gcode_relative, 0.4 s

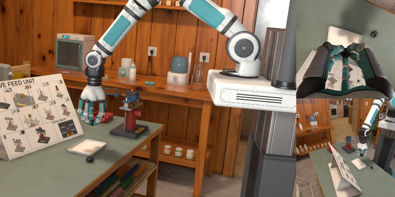R 616 -40 126, 1 0 -100, 78 62 1, 22, tips 0 -20 146, 18 -6 146, 11 16 146, -12 15 145, -18 -6 146. Camera 313 1421 565, 6 -97 -22, -99 -7 8

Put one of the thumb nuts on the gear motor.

G91 G1 X-38.8 Y-76.4 Z40.0 A0.0 B0.0 C0.0 S7.6
